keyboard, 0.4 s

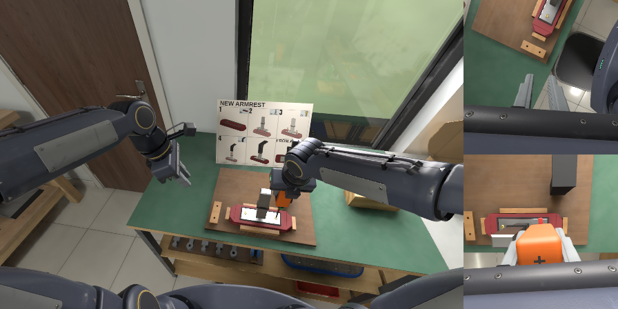R 162 514 345, 2 96 27, 100 0 -8, 42. L -128 436 335, 31 95 6, 19 1 -98, 21. Base. Camera 718, 0 71 70, 100 0 0

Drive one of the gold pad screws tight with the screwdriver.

R> r8 q1 x10
